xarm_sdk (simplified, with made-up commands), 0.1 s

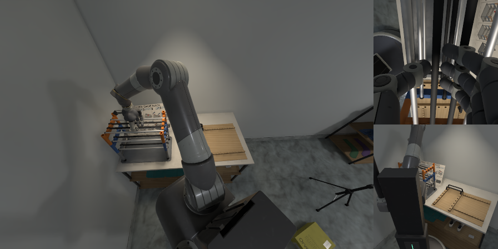R 658 85 375, 1 0 -100, 85 -53 0, 14, tips 0 -19 176, 30 18 178, 0 18 178, -30 18 177. Base. Head -35 50. Camera 3 113 1060, 52 -36 -77, -57 -82 0
arm.set_servo_cartesian([658.0, 84.6, 375.0, 179.8, -0.3, 57.7])
arm.set_gripper_position(78)
arm.move_thumb(0.0, -19.4, 175.7)
arm.move_index(30.3, 18.0, 177.6)
arm.move_middle(0.0, 17.9, 177.8)
arm.move_ring(-30.3, 18.4, 177.3)
base.move(0.0, 0.0, 0.0)
head.move(-34.8, 50.3)

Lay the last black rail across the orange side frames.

arm.set_servo_cartesian([658.2, 81.8, 402.1, 179.9, -0.4, 57.7])
arm.set_gripper_position(88)
arm.move_thumb(0.0, -20.0, 175.7)
arm.move_index(30.3, 18.0, 177.8)
arm.move_middle(0.0, 19.4, 178.7)
arm.move_ring(-30.3, 19.5, 177.4)
